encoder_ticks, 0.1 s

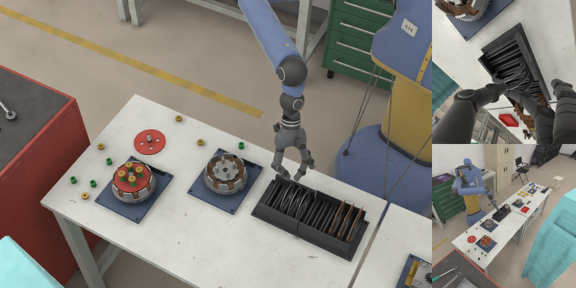R joints 102 30 -96 99 -66 -1 -2, 870 -3 169, 30 29 -91, -92 33 -20, 46, tips 0 -6 173, 15 103 172, -15 22 178. Torso joints 592. Base. Camera 1785 642 1749, -42 -45 -79, -71 71 -3
3211,2392,959,3175,1294,2040,2024,46,0,-6,173,15,103,172,-15,22,178,592,0,0,2048

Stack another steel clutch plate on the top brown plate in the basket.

3206,2387,954,3168,1298,2033,2013,46,0,-6,173,15,103,172,-15,23,177,592,0,0,2048
